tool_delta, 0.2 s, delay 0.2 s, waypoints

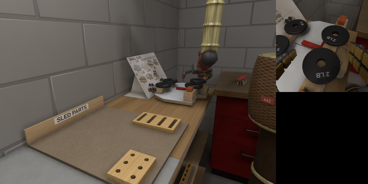R 348 253 1096, 5 53 84, 100 -1 -6, 127. Base. Camera 390, -1 29 96, 100 3 0

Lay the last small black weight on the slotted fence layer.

R547505504482482514505 B500500500
